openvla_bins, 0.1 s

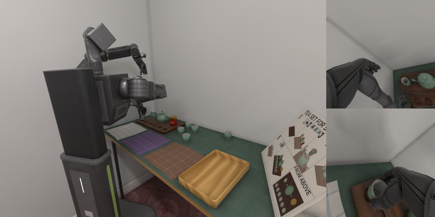R -194 70 1373, 6 96 27, 30 -27 91, 40, tips 13 12 105, 20 65 105, 5 65 105, -8 35 48, -18 34 44. L -160 -285 1225, 6 96 27, -30 27 -91, 81, tips 13 10 103, 18 -89 104, 3 -90 105, -11 -90 102, -24 -88 86. Base. Camera 483, -6 -96 -27

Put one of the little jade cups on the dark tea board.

128 128 128 128 128 128 82 128 128 128 128 128 128 128 128 128 128 128 128 128 128 128 128 128 128 128 128 128 255 128 128 128 128 128 128 128 128 128 128 128 128 128 128 128 128 128 128
